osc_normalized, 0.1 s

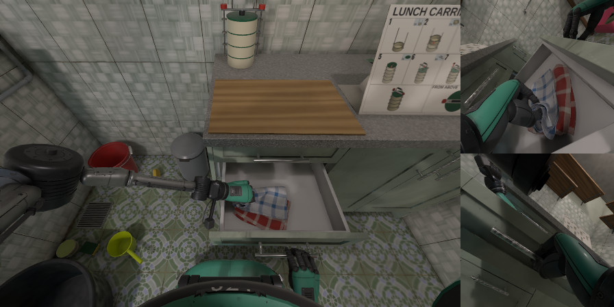R 215 -197 644, 84 0 -54, 54 0 84, 0, tips 15 45 122, 21 51 125, 4 46 123, -12 49 123, -28 59 110. L 386 -68 664, 20 -30 -93, 2 95 -30, 0, tips 15 -39 123, 17 -55 125, 6 -45 63, -10 -43 56, -22 -42 51. Base. Head 0 45. Camera 134 0 1289, 61 0 -79, 0 -100 0

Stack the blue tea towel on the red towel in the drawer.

[0.000, 0.000, 0.000, 0.000, 0.000, 0.000, 1.00, 0.000, 0.000, 0.000, 0.000, 0.000, 0.000, 0.000, 0.000, 0.000, 0.000, 0.000, 0.000, 0.000, 0.000, 0.000, -0.017, 0.007, -0.017, 0.011, 0.034, -0.002, 1.00, 0.000, 0.000, 0.000, 0.000, 0.000, 0.000, 0.000, 0.000, 0.000, 0.000, 0.000, 0.000, 0.000, 0.000, 0.000, 0.000, 0.000, 0.000, 0.000, 0.000]
